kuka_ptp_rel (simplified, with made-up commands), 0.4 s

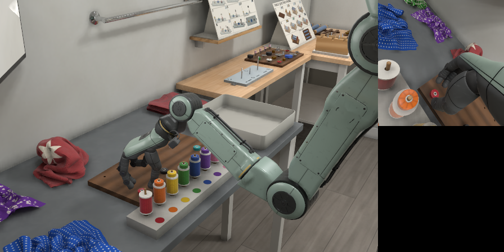R joints -26 15 107 15 -87 -22, 543 310 54, 0 0 -100, 61 79 0, 36, tips 19 28 149, 31 84 150, 8 84 150, -13 48 79. Torso joints 570. Base. Camera -435 684 701, 80 -43 -41, -47 -88 1

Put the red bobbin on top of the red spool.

PTP_REL {A1 -0.01, A2 -1.05, A3 -2.20, A4 0.06, A5 3.13, A6 -0.85}
GRIP(23.3)
SET_thumb({thumb_x 0.2, thumb_y 6.8, thumb_z -0.2})
SET_index({index_x 0.0, index_y -8.6, index_z 0.0})
SET_middle({middle_x 0.0, middle_y -6.4, middle_z 0.1})
